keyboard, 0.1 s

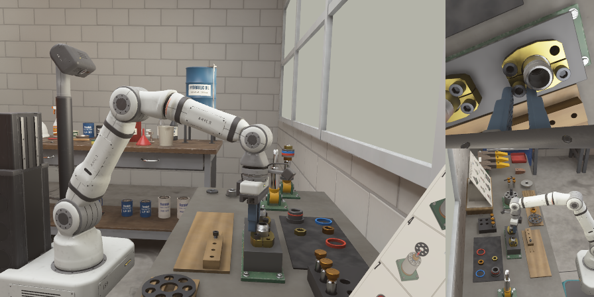R 86 305 849, 0 100 0, -35 0 -94, 16. Base. Camera 397, 0 13 99, 100 -2 0

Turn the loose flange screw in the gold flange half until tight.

> w1 e6 x4
